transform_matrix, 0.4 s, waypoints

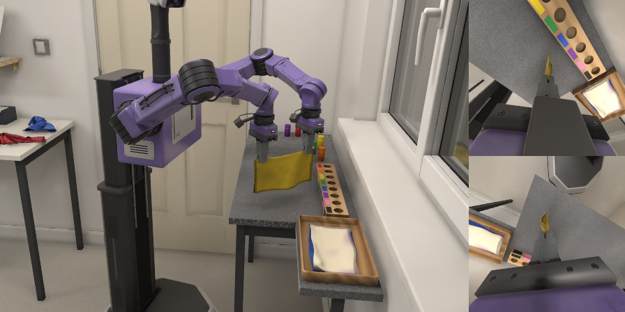R 408 0 980, 0 -1 -100, -76 65 0, 2. L 537 142 980, -1 0 -100, 76 -65 -1, 2. Base. Camera 728 -1351 1515, -28 89 -36, 95 30 2
right matrix: -0.646 -0.764 -0.001 0.408 -0.764 0.646 -0.006 0.000 0.005 -0.003 -1.000 0.980; gripper: 0.002
left matrix: 0.651 0.759 -0.010 0.537 0.759 -0.651 0.002 0.142 -0.005 -0.009 -1.000 0.980; gripper: 0.002
base: 0.000 0.000 0.000

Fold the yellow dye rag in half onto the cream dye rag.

right matrix: -0.646 -0.764 0.004 0.407 -0.764 0.646 -0.002 0.001 -0.001 -0.004 -1.000 0.981; gripper: 0.000
left matrix: 0.644 0.765 -0.001 0.536 0.765 -0.644 0.001 0.143 0.000 -0.001 -1.000 0.980; gripper: 0.001
base: 0.000 0.000 -0.109
